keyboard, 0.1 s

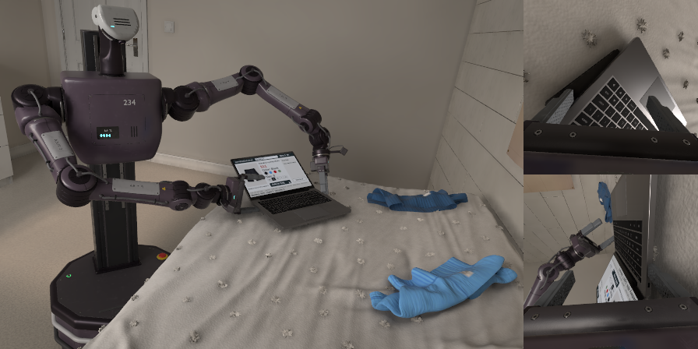R 31 533 1190, 85 12 51, -10 99 -6, 110. L 287 552 1309, 14 86 -49, -27 -44 -86, 110. Camera 609, 3 36 93, 100 -8 0

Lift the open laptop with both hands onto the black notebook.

R> a1 f2 s1 j1 L> d3 w3
